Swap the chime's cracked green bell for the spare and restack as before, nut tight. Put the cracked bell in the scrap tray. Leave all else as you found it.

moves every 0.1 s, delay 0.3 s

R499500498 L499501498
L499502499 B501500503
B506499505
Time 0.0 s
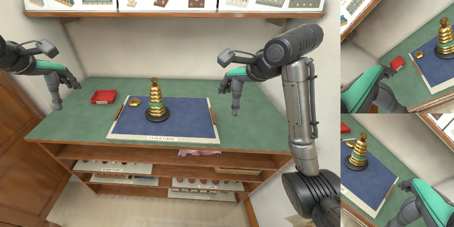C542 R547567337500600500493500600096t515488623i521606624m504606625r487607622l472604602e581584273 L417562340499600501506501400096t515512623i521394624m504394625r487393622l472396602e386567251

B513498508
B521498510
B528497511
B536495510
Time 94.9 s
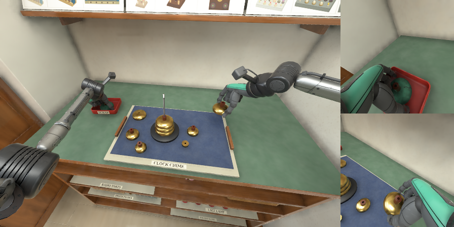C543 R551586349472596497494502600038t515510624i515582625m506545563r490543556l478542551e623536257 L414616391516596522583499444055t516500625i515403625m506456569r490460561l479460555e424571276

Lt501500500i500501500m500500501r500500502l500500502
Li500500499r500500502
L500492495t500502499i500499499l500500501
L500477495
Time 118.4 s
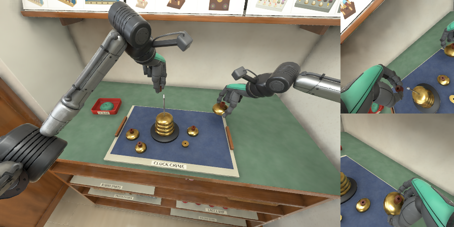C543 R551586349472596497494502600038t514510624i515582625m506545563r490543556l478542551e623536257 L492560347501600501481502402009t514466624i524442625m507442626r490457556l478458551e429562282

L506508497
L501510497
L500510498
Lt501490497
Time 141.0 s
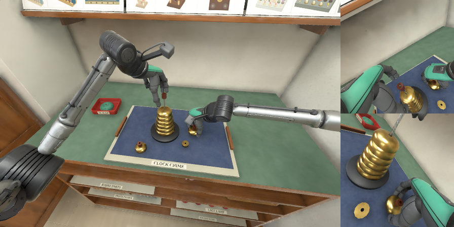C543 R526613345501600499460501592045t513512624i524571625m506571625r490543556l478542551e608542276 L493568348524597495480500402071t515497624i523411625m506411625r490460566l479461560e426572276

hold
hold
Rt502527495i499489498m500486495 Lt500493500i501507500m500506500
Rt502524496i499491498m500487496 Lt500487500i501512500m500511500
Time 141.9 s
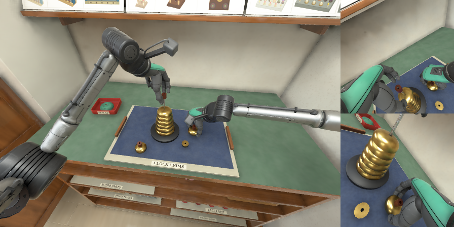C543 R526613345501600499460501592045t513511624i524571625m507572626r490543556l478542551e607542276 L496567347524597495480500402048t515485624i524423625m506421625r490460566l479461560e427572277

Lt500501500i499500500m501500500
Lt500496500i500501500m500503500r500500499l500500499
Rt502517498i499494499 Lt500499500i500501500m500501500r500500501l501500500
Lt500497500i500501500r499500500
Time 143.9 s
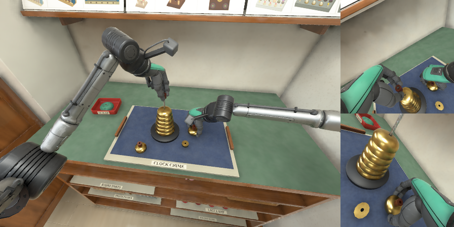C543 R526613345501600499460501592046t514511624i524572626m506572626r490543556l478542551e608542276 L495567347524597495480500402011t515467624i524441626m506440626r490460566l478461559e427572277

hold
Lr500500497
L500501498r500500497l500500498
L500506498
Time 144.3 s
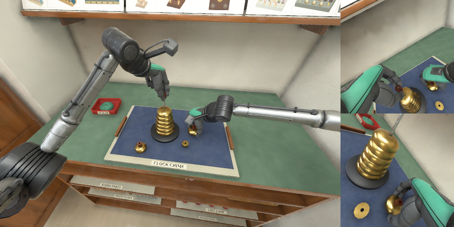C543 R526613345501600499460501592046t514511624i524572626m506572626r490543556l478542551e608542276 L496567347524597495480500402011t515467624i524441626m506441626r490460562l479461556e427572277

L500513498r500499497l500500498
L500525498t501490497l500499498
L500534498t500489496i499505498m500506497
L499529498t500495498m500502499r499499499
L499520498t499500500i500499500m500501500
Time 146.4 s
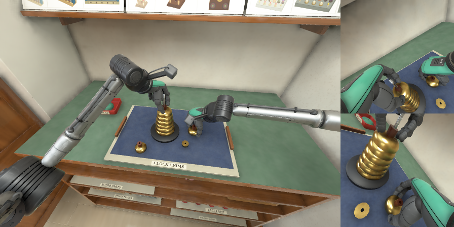C543 R526613345501600499460501592046t514511624i524572626m506572626r490543556l478542551e607542276 L496581347524597495480500402033t515477624i524430625m506427625r490460564l478461558e425578272

Lm501502500
L493497500
L481492502
L469489504t500506500i500493500m500494500
L462489503t500512500i500488500m500487500
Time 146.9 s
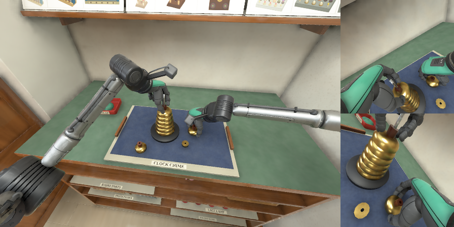C543 R526613345501600499460501592046t514511624i524572626m506572626r490543556l478542551e607542276 L496580347524597495480500402032t515477624i524430625m506429625r490460566l478461559e425578272

R499492498 L465498495500497502500t500512500i500488500m499487500
R500478498 L473512482500494506500
R497462498500501500500 L481527471500491509500
R494452499e491482509 L484535464500490510500
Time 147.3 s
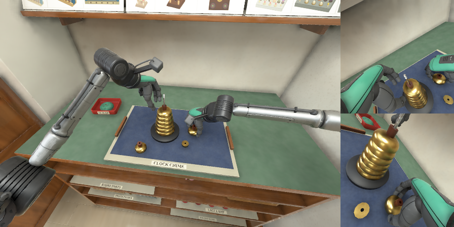C543 R526613345501600499460501592046t514511624i524572626m506572626r490543556l478542551e607542276 L485577349524597496480500402042t515482624i524424625m507425625r490460566l478461559e420576271

R487447500500502500500e488479512 L485538462500489510500
R482445501500502500500e482480516 L484539462501490510500
R478447502500503500500e478482518 L486536466501491509500
R477447503500503500500e474480519 L489529473500493507500
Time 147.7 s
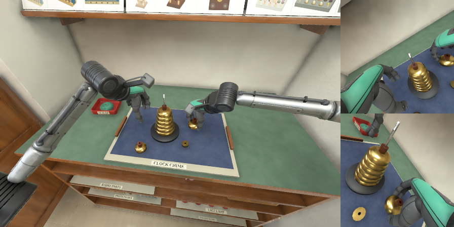C543 R525600345501600499461501592045t514511624i524572626m506572626r490543556l478542551e608537276 L476585340515599498491499400057t515489624i524417625m506417625r490460566l478461559e412581262

R474449503500503500500 L493518482500495505500
R470453504500503500500 L497509491
R468463505500503500500
R469476505 L500501499
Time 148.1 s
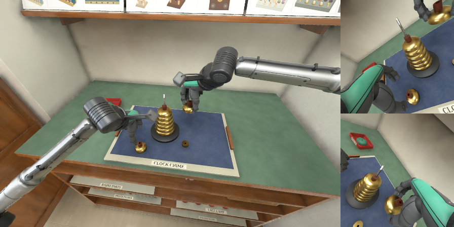C543 R517579347501600500464500593045t514511624i524572626m506572626r490543556l478542551e603528280 L470599327503600500504500400058t515490624i524417625m506417625r490460566l478461559e406585251

R477488503500501500500
hold
hold
hold
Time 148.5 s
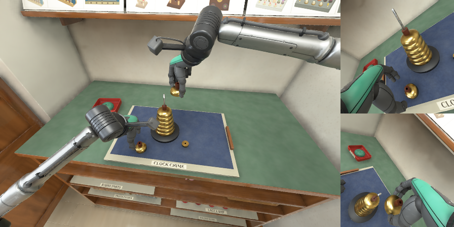C543 R505563349501600500468501595045t514511624i524572626m506572626r490543556l478542551e591521286 L469601325501600500506500400058t515490624i524417625m506417625r490460566l478461559e405585250

hold
R490501495 L506509498
R480502492 L511518498
R478507492e478502510 L511525498
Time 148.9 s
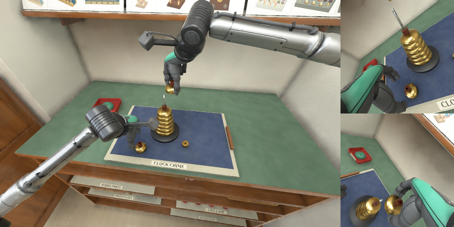C543 R502562350501600500468501595045t514511624i524572626m506572626r490543556l478542551e589521288 L469601325501600500506500400058t515490624i524417625m506417625r490460566l478461559e405585250

R485513494e483505508 L506526498
R493516496e489507506 L503521498
R498516497 L501515498e502501502
R501514499 L500510498500500500500
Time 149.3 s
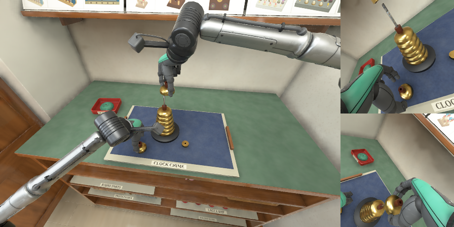C543 R497563348501600500468501595045t514511624i524572626m506572626r490543556l478542551e585520289 L472607325501600500506500400058t515490624i524417625m506417625r490460566l478461559e407587249

R501512498 L499508498
R500508497 L500506498
hold
hold
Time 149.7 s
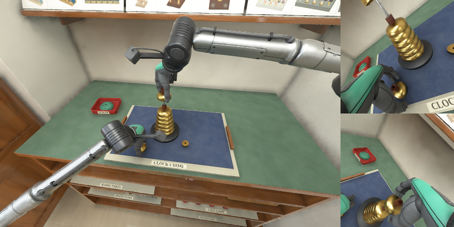C543 R495569348501600500468501595045t514511624i524572626m506572626r490543556l478542551e584521290 L473613325501600500506500400058t515490624i524417625m506417625r490460566l478461559e407588247

R500507499t501520497i498492498m500488495 L500506498
R500514499t502530495i498487497m500484494l500500501 L500508498500500500500t500496500i500503500m501502500
R501518499499500502500t502532494i498486497m500483494 Lt500490500i500508500m501508500
R501516499498500505500m500483494 L500508498t500487500i500512500m500511500
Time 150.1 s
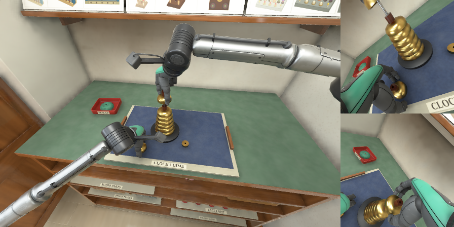C543 R495571347501600500468501595045t514511624i524572626m506572626r490543556l478542551e584522290 L473614325501600501506501400057t515490624i524417625m506417625r490460566l478461559e407588247

R501514500498501507500l501500500 Lt500499500m500511501
R501514500498501507500 Lt500499500i500512500m500512501
R501513499499500505500 Lt500499500i500512500m500499501
R501511499t502525496i498490498m499487496 Lt500494500i499502500m500502500
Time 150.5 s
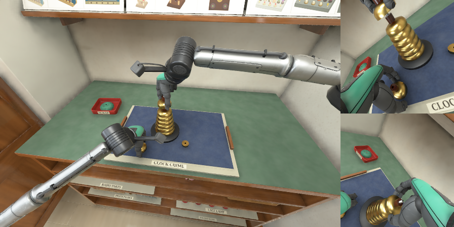C543 R495578348497600498468501595045t513511624i524571626m507571625r490543556l478542551e585526291 L473614325501600503506503400053t515489625i524420626m506423625r490460566l478461559e406589247

R500507499t501508500i499497500m500496499 Lt501482498i499505498m500506498r500500498l501499499
Rt500499500i500501500m500501500l499500500 Lt502471495i498510497m500511496r500500497l501499497
R500501499t500499500i500501500m500501500 Lt502468494i498513497m500514496
Rt500499500i500502500m500502500 Lm500509497r500500497
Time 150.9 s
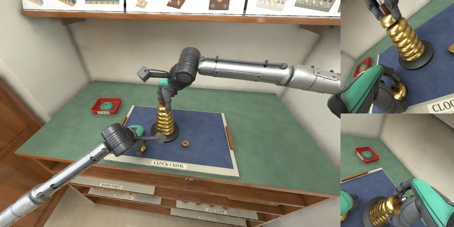C543 R495582348491600497468500595045t513511624i524571626m507571625r490543556l478542551e588530290 L473614325501600503506503400051t515491625i524424626m506426625r490460566l478461559e406589247

Rt500498500i500502500m500502500l501500500 Lt503468493i499515498m499511497r500500497l500500498
Rt500495500i500507500m500507500r500499501l501500501 Li500508499m499512496l500500498
Rt501492499i500514499m500513499r500500503l501499503 Lr500500497l500499498
Rt501495499i500512499r500499505l500499504
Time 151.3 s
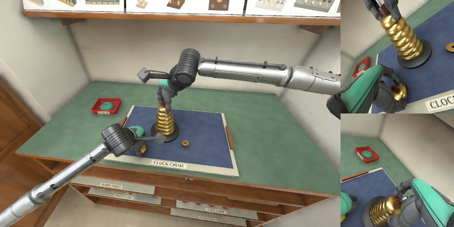C543 R495582348491600497468500595050t513509624i524574626m507574626r490543556l477542551e588530290 L473614325501600502506502400040t514486624i523430624m506431624r490460562l479460556e406589247

Rt501500500m499507499r500497505l500499504 Lr500499497l500499498
Rt501504501m499502500r500498505l501498504 L500507500
Rr500499504l501498503 L500503500
Rl501499503 L500498500t502469493r500499498l500499498
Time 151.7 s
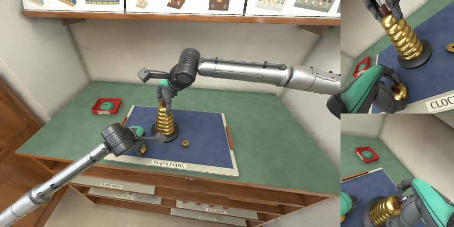C543 R495582348491600497468500595069t514503624i524586625m507586625r490542560l478541554e588530290 L473614325501600502506502400040t515486624i523431624m506432624r490460559l479459554e406589247

Rt500501500i500499500r500500502 L500494500
Rr500500502 L500491500
Rl500500501 Lm500513496r499498499
L500497498t500480496i499505499m500511497
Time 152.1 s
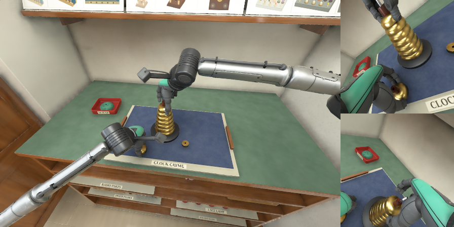C543 R495582348491600497468500595065t515507625i524587625m506587625r490541564l478539558e588530290 L473614324501600501506501400039t515486624i523431624m506432624r490459557l478459552e407589247

Lt500481496
Lt500478496i499507499m500513496
Rl501500500 Lt501475494i499509498m500514494
Lt501473494i499510498m500516494
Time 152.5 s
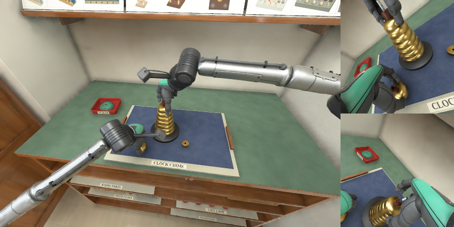C543 R495582348491600497468500595065t515507625i524587625m506587625r490540566l478539559e588530290 L473611324501600501506501400039t515484624i523429625m506430625r490457556l478458551e407588248

L500501499
L500505499
L500508498t501479496i500507499m500512496
L500507498t500493499i500502500m500504499
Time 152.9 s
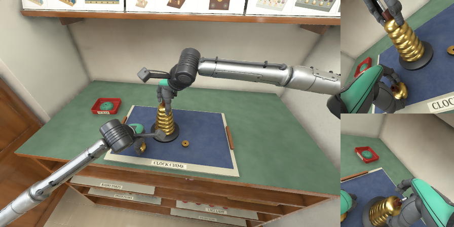C543 R495582348491600497468500595065t515507625i524587625m506587625r490540566l479539559e588530290 L473611324501600501506501400039t514483624i523429625m506430625r490457556l478458551e407588248

Lt500501500i500499500m500499500
Lt500501500i499499500m500499500
Lt500501500i500498500m500498500
Lt500502500i500497500m500498500
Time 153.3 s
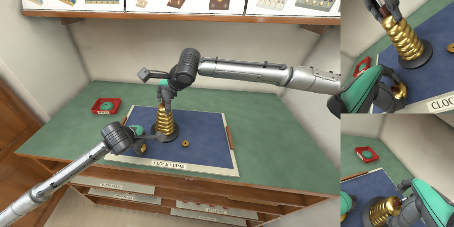C543 R495582348491600497468500595065t515507625i524587625m506587625r490540566l479539559e588530290 L473614325501600501506501400040t514484624i524428625m506429625r490457556l478458551e407588247

Lt500505500i500494500m500493500r500501501l500501501
Lt500508500i500490500m500488500r500501502
Lt501505500i500491500r500502506l501502505
Lt501501500r500501504l501501503
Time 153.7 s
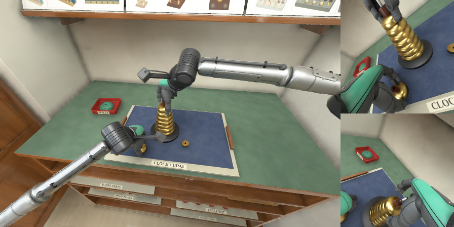C543 R495582348491600497468500595065t515507625i524587625m506587625r490540566l479539559e588530290 L473614325501600501506501400045t514487624i523426625m506427625r490457556l478458551e407589247

Lr500503504l501501506
Lt500499500r500501505
Ll500501504
Ll500500502
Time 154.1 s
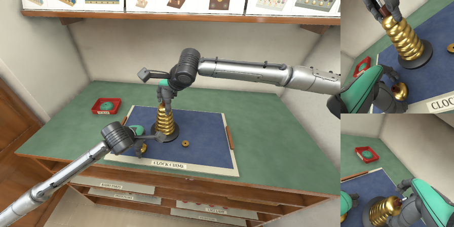C543 R495582348491600497468500595065t515507625i524587625m506587625r490540566l479539559e588530290 L473613325501600501506501400061t515492624i523416625m506416625r490459561l478460555e407589247

Lr500500502
Lr500500501
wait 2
L500491498
L500482499t500499500
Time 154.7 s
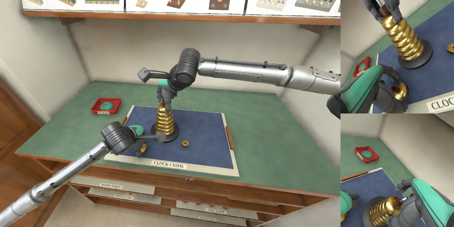C543 R495582348491600497468500595065t515507625i524587625m506587625r490540566l479539559e588530290 L473613325501600501506501400061t515491624i523416625m506415625r490460566l478461559e407589247

L500475499t500494500i500503500m500503500
L498475499t500498500i500501500m500501500
L493480498t500493500i500504500m500503500r500500499
L489486498t500502500i501500500m500499500r500499500
L490493499t500502500m500499500
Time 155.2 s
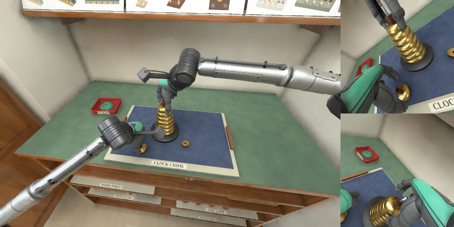C543 R495582348491600497468500595065t515507625i524587625m506587625r490540566l479539559e588530290 L473608325501600501506501400059t515490624i523416625m506416625r490460566l478461559e407588249

Li500498500m500499500r500500501
hold
hold
hold
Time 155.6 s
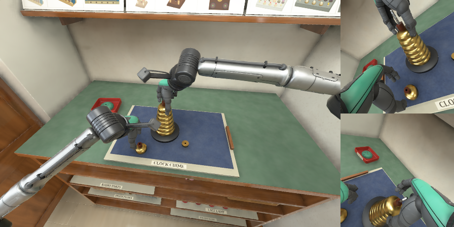C543 R495582348491600497468500595065t515507625i524587625m506587625r490540566l479539559e588530290 L469601324501600501506501400056t515488624i524418625m506417625r490460566l478461559e405586250

L506509497
L511518495
L511525495
L507526497e505504499
L503522498
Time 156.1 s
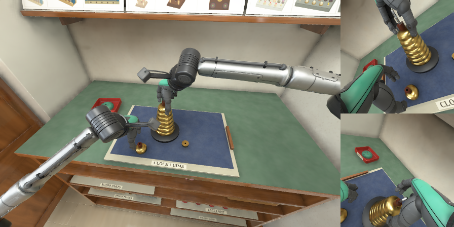C543 R495582348491600497468500595065t515507625i524587625m506587625r490540566l479539559e588530290 L470602324501600501506501400058t515489624i523417625m506416625r490460566l478461559e406586250

L500515498
L500510498
L500509498
hold
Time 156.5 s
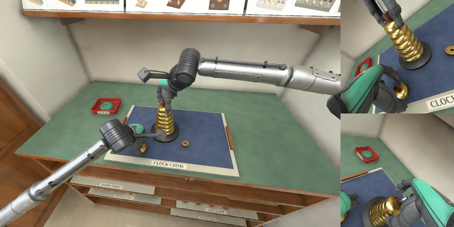C543 R495582348491600497468500595065t515507625i524587625m506587625r490540566l479539559e588530290 L473611324501600501506501400058t515489624i523417625m506417625r490460566l478461559e407588248

L500504498
L500503498499500500500
hold
hold
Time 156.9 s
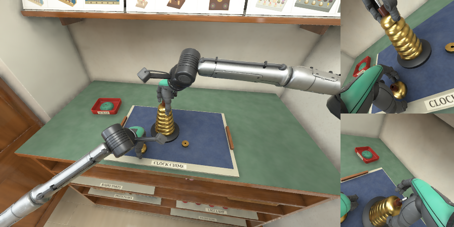C543 R495582348491600497468500595065t515507625i524587625m506587625r490540566l479539559e588530290 L473614324501600501506501400058t515489624i523417625m506417625r490460566l478461559e407589247

L500506498500500500500
L500508498t500497500i500503500m500502501
L500508498t500491500i500508500m500508501
Lt500488500i500512500m500511501
Lt500488500i500512500m500512500
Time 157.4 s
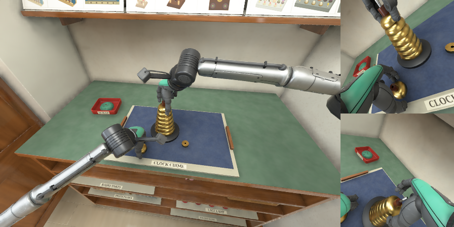C543 R495582348491600497468500595065t515507625i524587625m506587625r490540566l479539559e588530290 L473614324501600502506502400057t515489624i523417625m506417625r490460566l478461559e406589246

Lt500497500i500510500m500512500
L500509496498500500500t500500499i500498500m500513500
hold
L500509496i500501500m500507500
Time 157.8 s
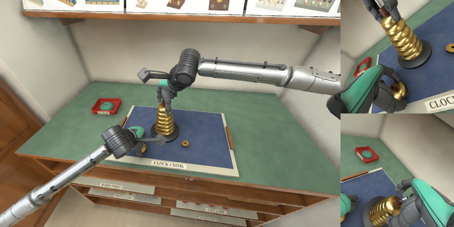C543 R495582348491600497468500595065t515507625i524587625m506587625r490540566l479539559e587530290 L473614324501600503506503400048t515486625i523427625m506419626r490460566l478461559e406589246

Lt501488499i500509499m500506498r500500498l501500499
Lt502477497i499515498m500511497r500500497l501500497
Lt502469494i498515496m500515496
Lr500500497
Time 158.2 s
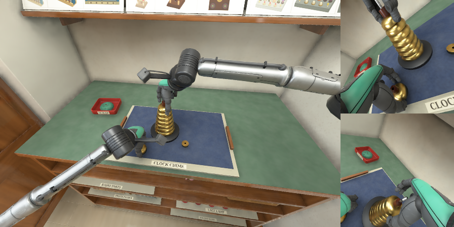C543 R495582348491600497468500595065t515507625i524587625m506587625r490540566l479539559e588530290 L473614325501600504506504400049t515488624i524426625m506421626r490460566l478461559e406589246

L500508497t503469492i498519495m500509497r500500497l500500498
L499504498l500500498
L499499498t503470493r500500497l500499498
L500495499m500509498r500500497l501499498
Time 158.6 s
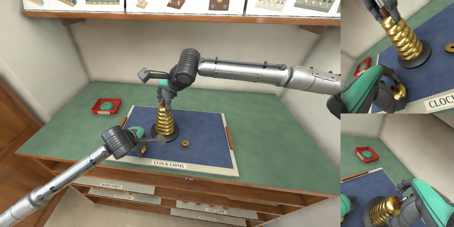C543 R495582348491600497468500595065t515507625i524587625m506587625r490540566l479539559e588530290 L473614324501600503506503400040t514484624i523430625m506429624r490460563l479460557e406589246

L500492499
L500493499m500510497r500499497l500499498
hold
hold
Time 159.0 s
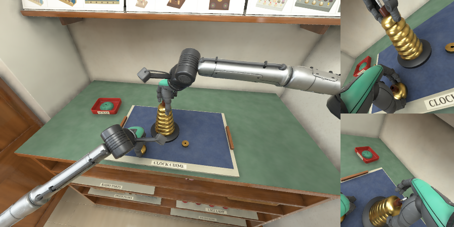C543 R495582348491600497468500595065t515507625i524587625m506587625r490540566l479539559e588530290 L473613323501600502506502400039t514483624i524430626m506428624r490460560l479460554e407589246

Lt504471493r500499499l500499498
hold
R507498500 L500492498
R519492504 L500477498r499499499
R534487507e515498492 L503460502500501500500
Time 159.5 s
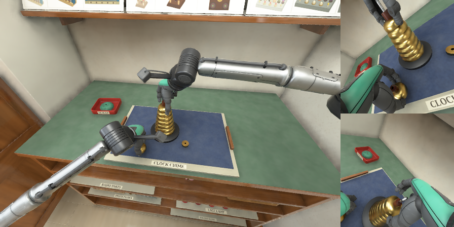C543 R495582348491600497468500595065t515507625i524587625m506587625r490540566l479539559e588530290 L473612323501600501506501400039t514483624i524430626m506428624r490459557l478458552e407588247

R546486509500501501500e521498488 L506449508500503500500
R554492506499504503500e527502483 L510445514500505500500
R557503501498507505500 L512445519500507500500
R557511496498509506500 L515446522500508500500
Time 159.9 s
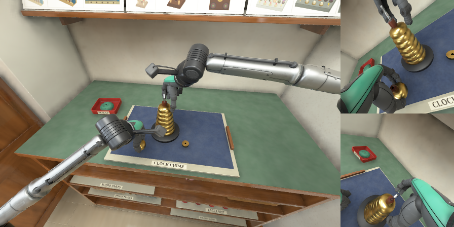C543 R502580350491600497468500595065t515507625i524587625m506587625r490540566l479539559e593529287 L473603324501600501506501400039t515483624i524430626m506428624r490458556l478458550e408587250

R557514495499510507500 L516447524500509500500
R557514494499510507500 L517450526500510500500
R557515494498510507500 L519454530501510500500
R551513494498509506500 L521465531501508500500
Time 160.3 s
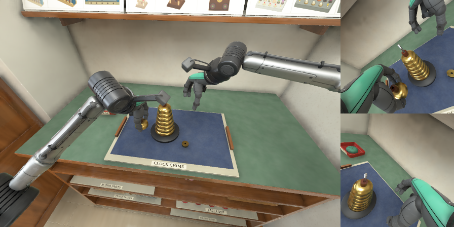C543 R523579352485599496476500597065t515507625i524587625m506587625r490540566l479539559e608531276 L478581331501600501497501400039t515483624i524430626m506428624r490458556l478458550e415580265

R541511495499507505500 L519478529501506500500
R527507496499505503500 L514491521501504500500
L506498510
R502501498
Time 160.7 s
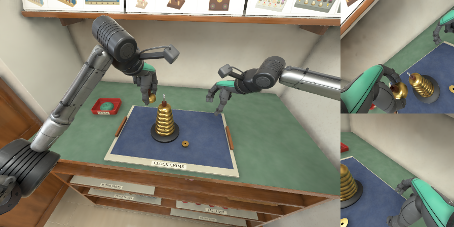C543 R545585350475597497490500599065t515507625i524587625m506587625r490540566l479539559e620535261 L485563343501600501484501401039t515483624i524430626m506428624r490458556l478458550e425568278

L499502498500500499500
hold
hold
hold
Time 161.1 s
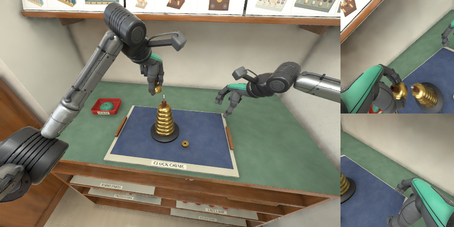C543 R552586350472596497494501600065t515507625i524587625m506587625r490540566l479539559e622536257 L489560349501600501480501402039t515483624i524430626m506428624r490458556l478458550e429564281

hold
L510500496
L519501494e512494506
Re494498512 L522506494e508493505
